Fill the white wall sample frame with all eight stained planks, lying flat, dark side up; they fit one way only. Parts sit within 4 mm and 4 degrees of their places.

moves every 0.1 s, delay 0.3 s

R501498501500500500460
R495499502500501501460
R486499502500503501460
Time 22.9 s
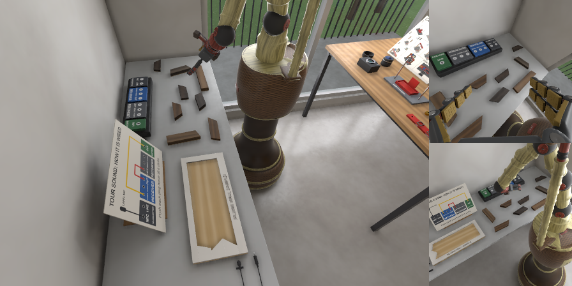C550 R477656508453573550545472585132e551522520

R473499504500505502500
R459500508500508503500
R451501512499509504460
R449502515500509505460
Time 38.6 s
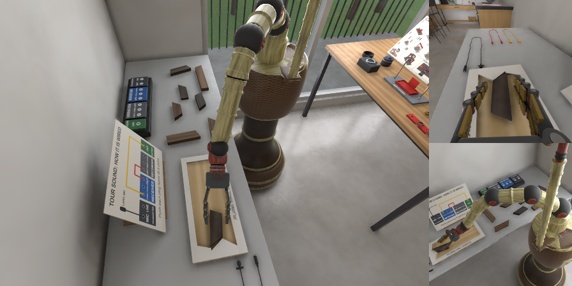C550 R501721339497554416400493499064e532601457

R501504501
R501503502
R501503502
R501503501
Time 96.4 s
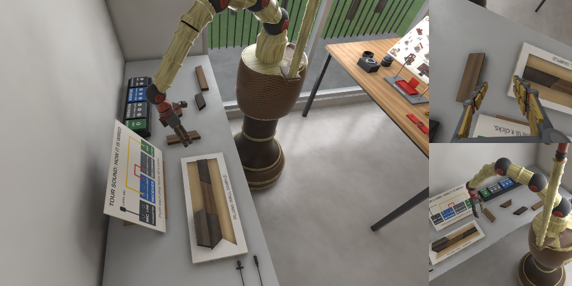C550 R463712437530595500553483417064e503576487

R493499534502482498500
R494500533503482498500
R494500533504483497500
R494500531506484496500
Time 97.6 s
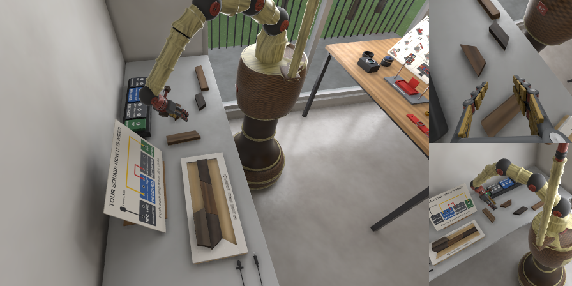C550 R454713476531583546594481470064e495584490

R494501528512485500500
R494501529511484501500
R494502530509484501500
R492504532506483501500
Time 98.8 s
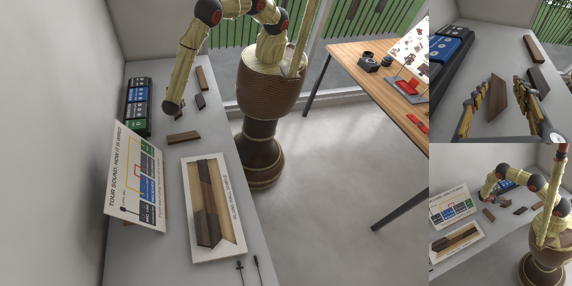C550 R445721507493562578596484522064e496590488

R500507501
R500510501
R500510500
R501509501
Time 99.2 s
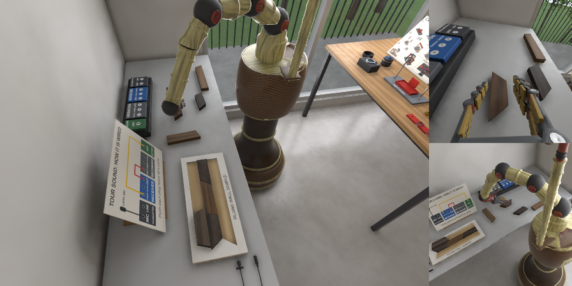C550 R445723507493562578596484522064e495591488

R501506501
R501503501
R501501501500500500475
hold
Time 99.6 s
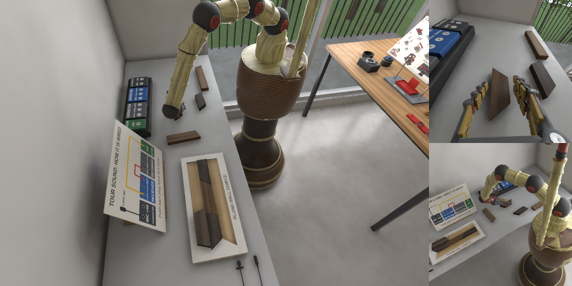C550 R445727507493562578596484521064e495594487

R501499501
R501499501
hold
hold
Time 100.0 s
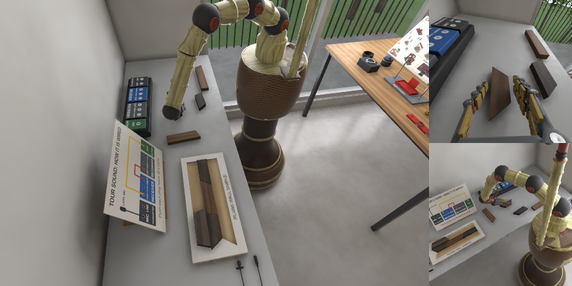C550 R445728507493562578596484521058e494596487

hold
hold
hold
hold
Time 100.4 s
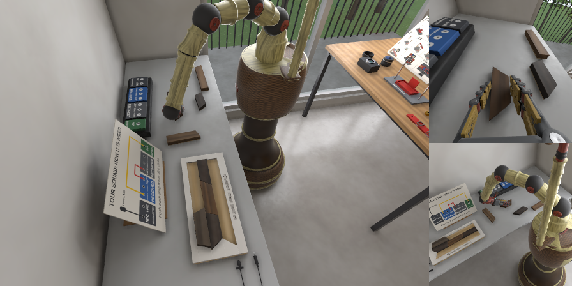C550 R445728507493562578596484521047e494596487

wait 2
R501488499500502501500
R503477495500504501500
R508470483499510500500
R514469473500516500500
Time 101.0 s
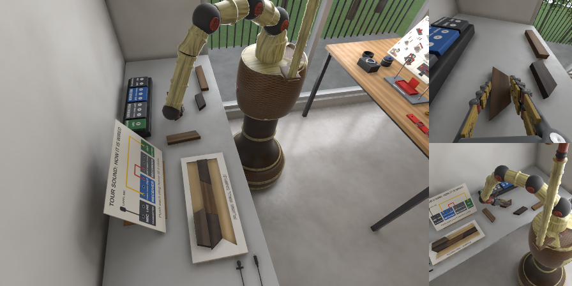C550 R445728507493562578596484521047e495595487

R515475467501519500500
R516483466500519499500
R516488466500520499500
R516490466500520500500
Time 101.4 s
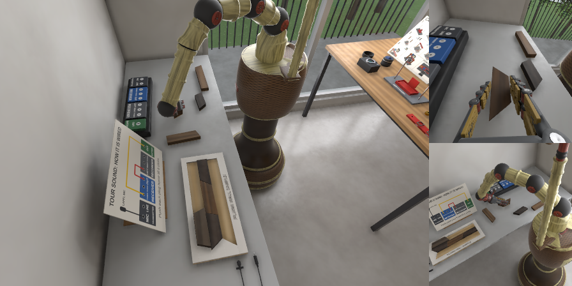C550 R449716498506563578599485504047e497591485

R517492467500520500500
R517493467500520499500
R517494466500520499500
R516496466500520500500
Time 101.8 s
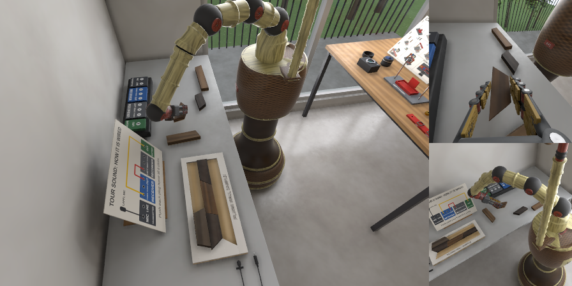C550 R455711482528562573596485476047e496597481

R516496466500520500500
R517497466499520500500
R516497466499520500500
R516497466500521499500
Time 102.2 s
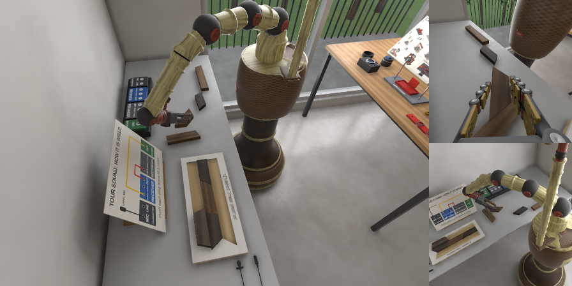C550 R461710469546562564587485452047e494603479

R516497466500521499500
R516498466499520500500
R517498466499520500500
R516498465499521500500
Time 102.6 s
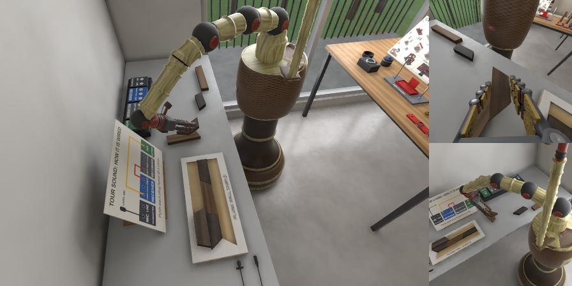C550 R468709453562562548569485429047e493610478

R516498465499521500500
R515498466499520500500
R515498466500520500500
R516499465500520500500
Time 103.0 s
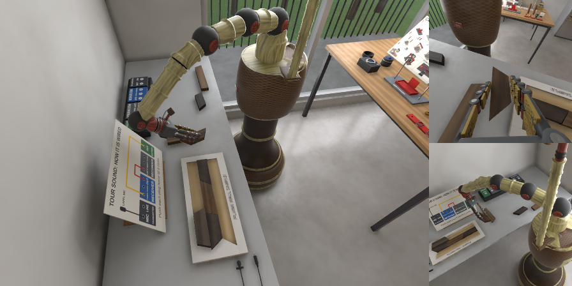C550 R474709437573562527546485412047e493612478

R516499465499520500500
R516499465499521500500
R515499465499521500500
R514499466499520500500
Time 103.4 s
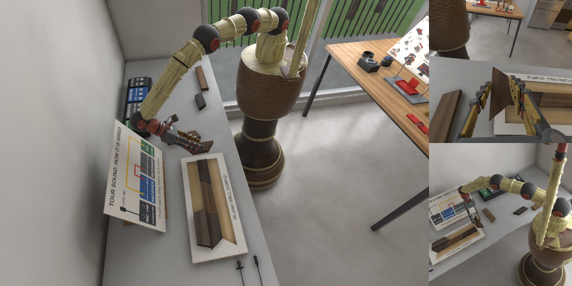C550 R480709421578562505519485403047e494610477

R514499465499520500500
R514499465499521500500
R515500465500520500500
R514499466500520500500
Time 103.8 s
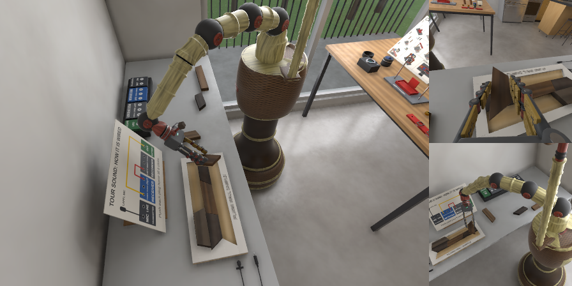C550 R487709403576562479486484402047e498603476

R514500466500520501500
R514500465499520501500
R515500465499520500500
R515500466500520500500
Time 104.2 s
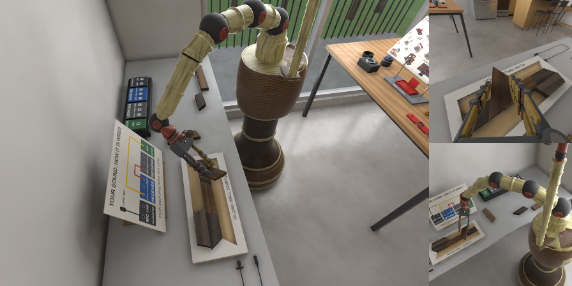C550 R492710390568562460461485409047e502598474

R514500466500521501500
R513500466500521501500
R514501466499520500500
R514502466499520500500
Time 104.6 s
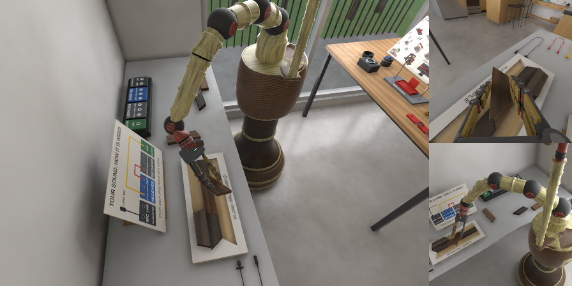C550 R498711374553562442437484424047e510593470

R514503466500520501500
R514502466500520501500
R514503467500520501500
R514506469500520500500
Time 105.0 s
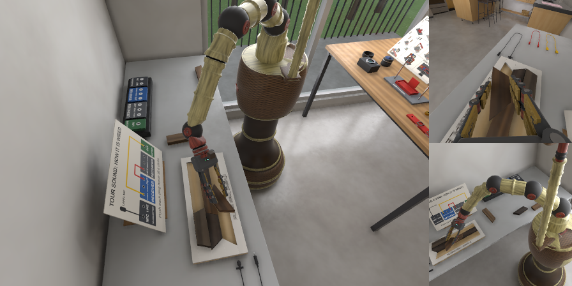C550 R505712356531562428415484449047e523590463

R511507475499516500500
R508509484499511501500
R504505493500506501500
R501500499
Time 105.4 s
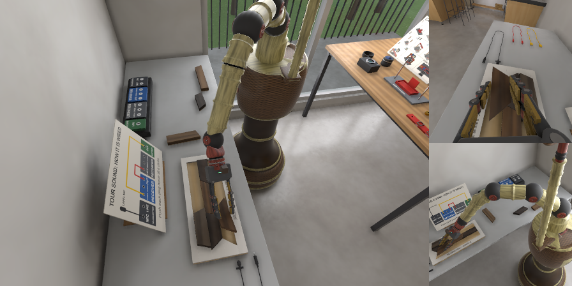C550 R510715341510562422404485475047e534593457

hold
hold
hold
hold
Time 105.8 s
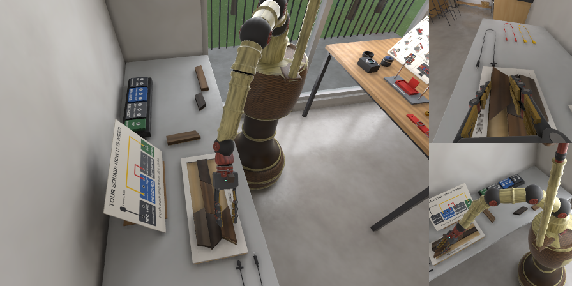C550 R511717338504562422403484482047e537595456

R502498501
hold
R502498502
R502498502499500500500
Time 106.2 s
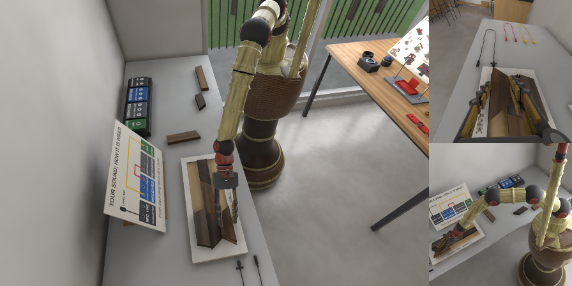C550 R511718338504562422403484482047e537595456

hold
hold
R501498501
R503500501
R504502501
